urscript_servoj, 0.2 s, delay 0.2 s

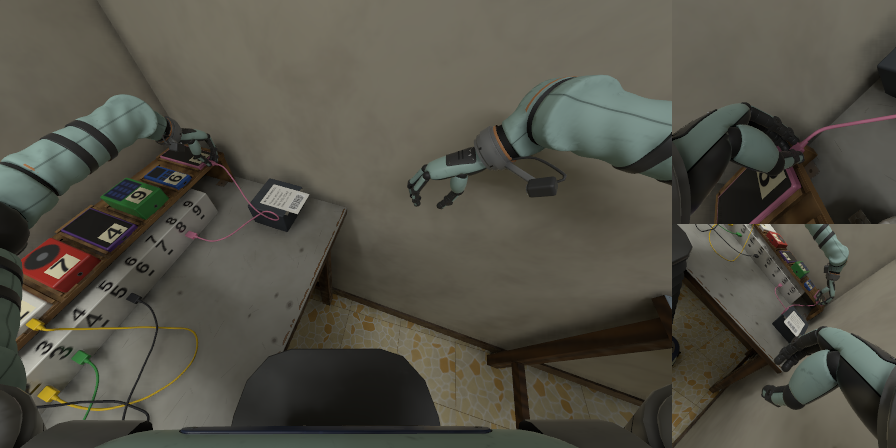R joints 72 83 -54 123 128 -67 0, 406 -179 219, 0 0 -100, 30 95 0, 29, tips 13 18 104, 20 59 105, 6 60 105. L joints 67 63 -55 65 105 -60 8, 646 357 127, 1 0 -100, -93 36 -1, 6, tips 17 -29 104, 23 -48 106, 8 -48 105. Torso joints 267. Base. Head 0 48. Camera 122 -3 535, 59 0 -81, 0 -100 0
servoj([1.2538, 1.4454, -0.9505, 2.1431, 2.2303, -1.1626, 0.0010]) # right
rq_move(164) # right
set_thumb([0.013, 0.018, 0.104]) # right
set_index([0.020, 0.059, 0.105]) # right
set_middle([0.006, 0.060, 0.105]) # right
servoj([1.1672, 1.1016, -0.9636, 1.1333, 1.8261, -1.0519, 0.1385]) # left
rq_move(235) # left
set_thumb([0.017, -0.029, 0.104]) # left
set_index([0.023, -0.048, 0.106]) # left
set_middle([0.008, -0.048, 0.105]) # left
set_torso([0.267])
set_base([0.000, 0.000, 0.0000])
set_head([-0.0013, 0.8390])

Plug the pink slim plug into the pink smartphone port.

servoj([1.2517, 1.4500, -0.9485, 2.1464, 2.2320, -1.1607, -0.0013]) # right
set_index([0.019, 0.060, 0.105]) # right
set_middle([0.005, 0.060, 0.105]) # right
servoj([1.1653, 1.1135, -0.9733, 1.1778, 1.7991, -1.0476, 0.1840]) # left
rq_move(255) # left
set_thumb([0.018, -0.064, 0.085]) # left
set_index([0.015, -0.028, 0.096]) # left
set_middle([0.004, -0.032, 0.096]) # left
set_base([0.000, 0.000, 0.0005])
